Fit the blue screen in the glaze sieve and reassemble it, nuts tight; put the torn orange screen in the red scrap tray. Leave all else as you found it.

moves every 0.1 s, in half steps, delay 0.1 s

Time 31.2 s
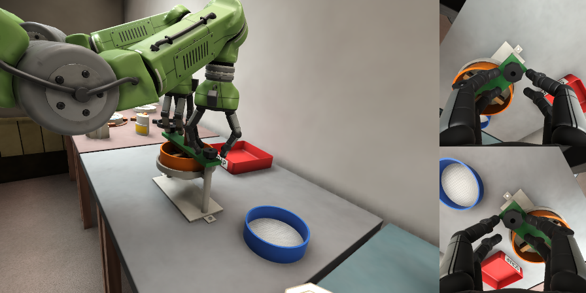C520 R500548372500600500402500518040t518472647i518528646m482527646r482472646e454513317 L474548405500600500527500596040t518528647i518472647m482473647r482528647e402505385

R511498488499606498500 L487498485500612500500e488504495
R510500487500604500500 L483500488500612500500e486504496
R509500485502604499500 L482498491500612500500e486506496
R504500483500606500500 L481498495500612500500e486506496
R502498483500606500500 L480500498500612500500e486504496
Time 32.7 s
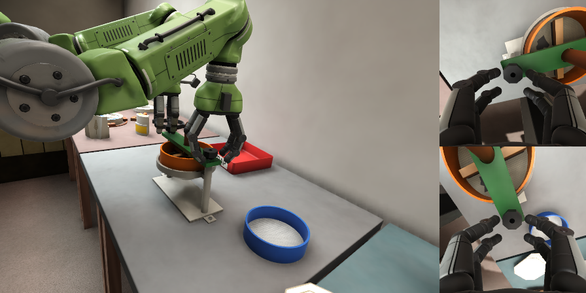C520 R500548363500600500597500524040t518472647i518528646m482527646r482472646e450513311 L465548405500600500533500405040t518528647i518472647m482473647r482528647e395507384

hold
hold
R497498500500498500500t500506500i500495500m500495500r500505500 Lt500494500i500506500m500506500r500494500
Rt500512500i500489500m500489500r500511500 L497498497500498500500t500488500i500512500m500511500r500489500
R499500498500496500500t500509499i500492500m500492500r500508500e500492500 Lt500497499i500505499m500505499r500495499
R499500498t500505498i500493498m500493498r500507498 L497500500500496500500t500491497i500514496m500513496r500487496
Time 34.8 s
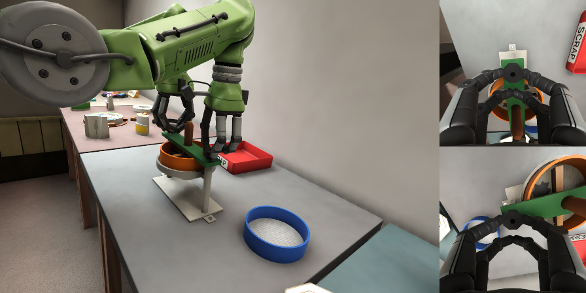C520 R503548370500600500452500587025t519480646i518521646m482506641r482495642e453505314 L472548403500600499581500559025t519520646i518479647m482495642r482506642e403513385

R485498510502390499500e497500503 L506498513500392500500i501528488m500511494r500489494
R484498505502390499500e494502499 L503498516500392500500
R483498504500392500500e493502498 L500498516500392500500
R482498500500392500500e495502497 L497498515500392500500
R482498497500390500500i501473488m500490495e492506494 L494498515500392500500
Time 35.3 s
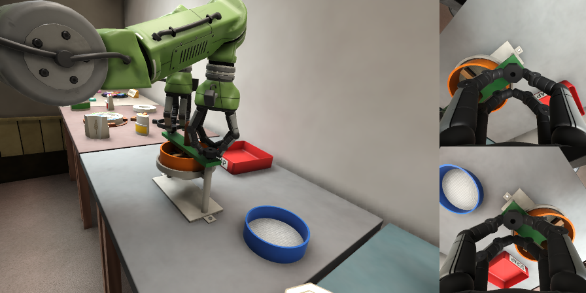C520 R499548372500600500400500507025t519480646i518521646m482506641r482495642e452505314 L474548407500600500495500600025t519520646i518479647m482495642r482506642e405513387

R481498492500390500500e491506492 L490498513500392500500
R484498490500390500500e491506489 L488498510500392500500
R487498487500390500500e491502489 L486498509500390500500i501528488
R487498485500390500500e491502489 L484498505500390500500t499481492i501527488
R492498484500390500500e493502488 L483498504500392500500i501527488
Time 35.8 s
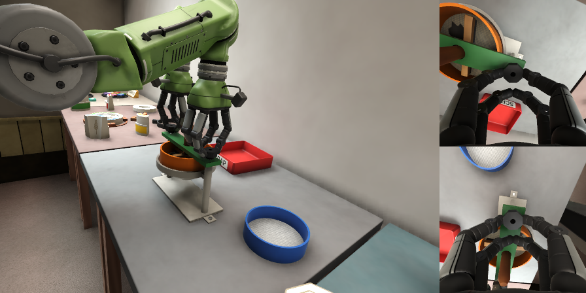C520 R495548370500600500439500421025t519480646i518521646m482506641r482495642e449506312 L472548411500600500415500552025t519520646i518480647m482495642r482506642e404513387

R495498481500390500500e493502488 L482498500500392500500i502527488
R498498481500390500500e494502489 L482498497500390500500i502527488
R502496480500390500500e496502493 L482496494500392500500i502527488
R506494482500390500500 L482494491500392500500i502527488
R509494485500390500500e499492496 L486494489500390500500i501528488
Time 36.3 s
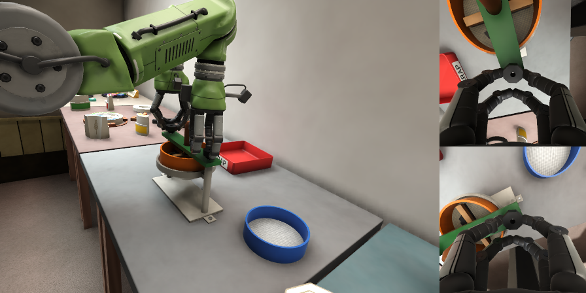C520 R494547366500600500533500406025t519480647i518521646m482506641r482495642e447506309 L468548411500600500409500459025t518520646i518479647m482495642r482506642e400513386

R510492487502390499500e502496499 L489492486500390500500t501481492i501527488
R512492490502398499500 L493490485500398500500i501527488
R508492494502434499500 L495492488500436500500i501527488
R503492497i501474488 L498492494500476497500i501527488
Ri501474488 L499492498500496497500i501527488
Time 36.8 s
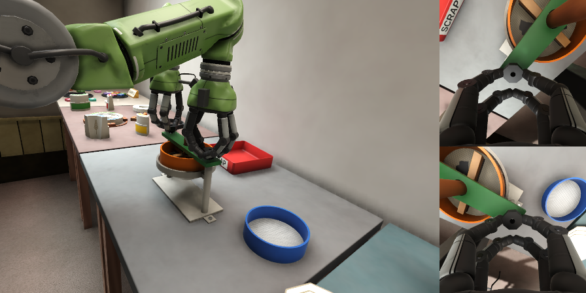C520 R497547363499600500593500464025t519480647i518520646m482506641r482495642e447504308 L465547408499600500472500404025t518520646i518480647m482495642r482506642e397512385

Ri501474488 Li501527488
R497498497500500500500i501474488 L497498497500500500500i501527488
Ri501474488 Li502527488
Ri501474488 Li502528488
Ri502474488 Li502528488
R497498497i502474488 L497498497i502528488
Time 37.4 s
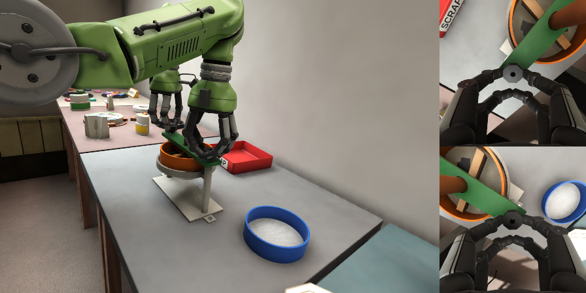C520 R497547363499600500594501466025t519480647i518520646m482506641r482495641e447504308 L465548408499600500474500403025t518520646i518479647m482495641r482506641e397512385

Ri502474488 Li502528488
Ri502474488 Li502528488
Rm500491495r500509495 Lm500510494r500490494
hold
Rr500508495 Lm500509495r500491495
Rm500492495 Lm500509495
Lm500508495r500492495
Rr500507496
Rt500511497i500485495m500497498r500503498 L499496498t500490496i500516494m500503497r500497497
R499494498502502499500t500501500i500498500m500502500r500498500 L500494500500502500500t500499500i500502500m500497501r500503501
R499494498502504499500t500499500i500501500m500504500r500496500 L500494500500504497500t500501500i500499500m500496501r500504501
R499496498500506500500t500499499i500501499m500504500r500496500 L500494500500506497500t500501500i500498500m500496501r500504501
R497498500500514500500t500499499i500502499 L498498501500514500500t500501499i500498499m500497500r500503500
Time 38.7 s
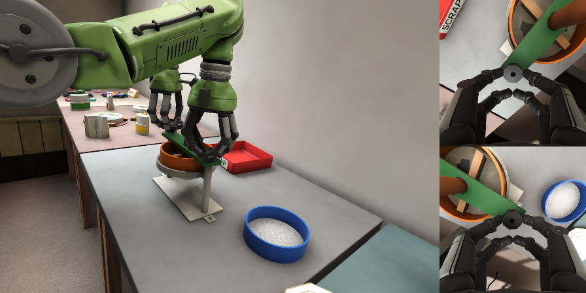C520 R497547363500600500593500464029t519477647i518522647m482508641r482492641e447504308 L465547408500600500472500404029t518522647i518478647m482492642r482509641e397512385

R494500502500528500500t500498500i500502500m500503501r500497501 L500500503500528500500t500502499i500498499m500497500r500503500
R491500505500550500500t500493499i500507500m500512503r500488503 L502502506500550500500t500507500i500494500m500487503r500512503
R488502507500580500500i500505500m500515504r500485504 L503502510500578500500m500485504r500515504e501482502
R488502510499600498500t500497500i500503500m500514504r500486504 L507502512500600500500t500503500i500497500m500486504r500514504e501472502
R489502512499606498500m500509503r500491503e504512507 L510500510502606499500m500491502e501484502
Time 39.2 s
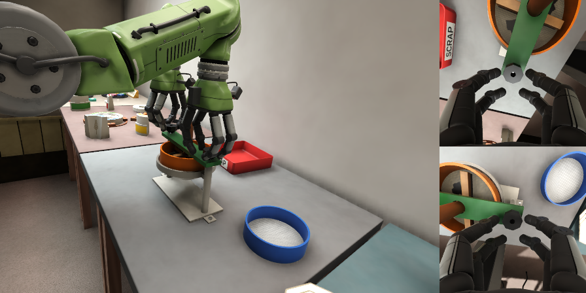C520 R495547365500600500560500420041t519470646i518528646m482523644r482477645e447508309 L467547410499600500426500433041t518529647i518472647m482477645r482524645e398508385

R490500513500608500500 L514500507502606499500t500499500r500504501
R494500515500608500500t500501500 L514500504500606500500r500502501
R498498517500608500500 L514498501500608500500
R503498516500608500500 L516498497500608500500
R504498515502608499500 L516498495500608500500m500500501e513492503
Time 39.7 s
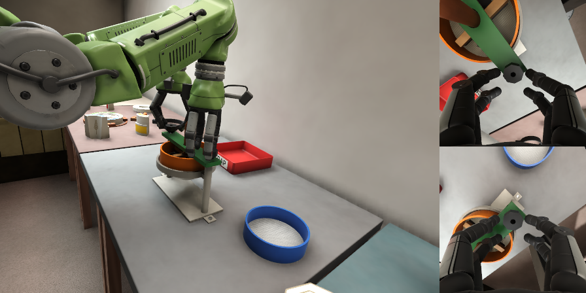C520 R494548369499600500476499403040t519472647i518528646m482527646r482473646e449511312 L470548411500600500401500514040t518528646i518472647m482472646r482528647e400505386

R507498512502606499500 L514498491500606500500e513498503
R509500511500608500500 L511498488500608500500e508502501
R512498508500608500500e508496509 L509496485500608500500e507500499
R512500505500608500500e504496505 L504500483500606500500e504500499
R515498503500608500500e505494503 L503500482500606500500e500500497
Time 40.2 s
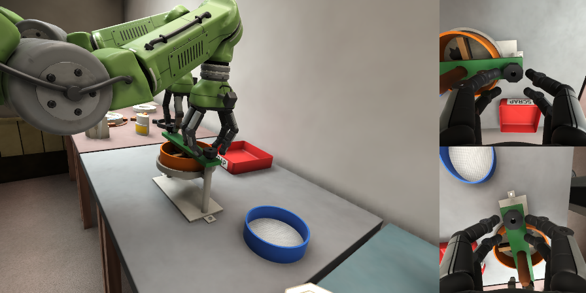C520 R498548372500600500403500474040t519472647i518528646m482527646r482473646e452512316 L474548408500600500465500594040t518528646i518472647m482472647r482528647e403504386

R516498500500608500500 L500500482500608500500e499500496
R515498496500608500500e508504506 L499498483500608500500e497502497
R515498493500608500500e505500503 L495498484500608500500e495504497
R512498490500608500500e504494502 L492498484500608500500e492504496
R510500487500608500500e502496499 L487500485500608500500e489502496
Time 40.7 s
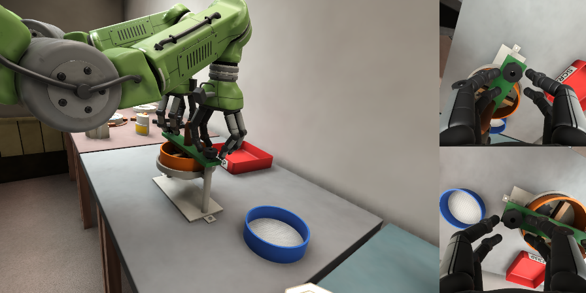C520 R502548371500600500419500558040t519472647i518528646m482527646r482473646e454512317 L474548404500600500550500587040t518528646i518472647m482472647r482528647e402504385

R507500484500608500500e500496497 L484500487500606500500e488504495
R504498483500608500500e500496497 L484498490500606500500e486504496
R503498482499608498500e500496497 L482498494500608500500e487504497
R500498482500610497500e499496496 L482498497500608500500e487504497
R495500481502608499500 L482500500500608500500e487504497
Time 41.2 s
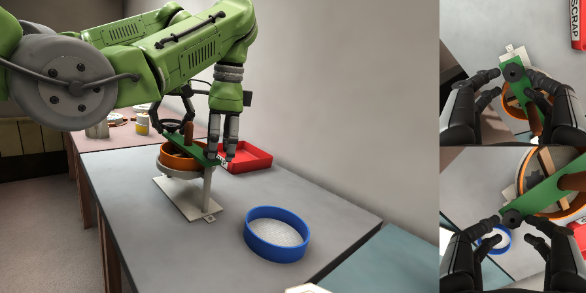C520 R503547367500600500503500600040t519472647i518528646m482527646r482473646e454511315 L470547402500600500600500508040t518528646i518472647m482472647r482528647e398505384

R492500484502608499500e496508493 L481500502500608500500e487502497
R487500485500608500500e496502495 L482498507500608500500e489502499
R487496487500598500500 L486498509500598500500e493500501
R488500492500578500500 L491500508500578500500e496500501
R492500496500552500500 L494498505500552500500e498500501
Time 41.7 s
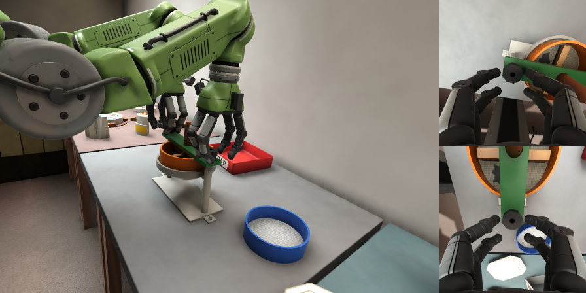C520 R501547364500600500581500558040t519472647i518528646m482527646r482473646e452513312 L466548404500600500567500426040t518528646i518472647m482472647r482528647e395506383

R496500498500526500500 L497498503500524500500
L497500500
hold
hold
R496498498500498500500t500505500i500496500m500496500r500504500 Lt500495500i500505500m500506500r500495500
R497498500500496500500t500511500i500490500m500490500r500510500 Lt500490500i500510500m500511500r500489500
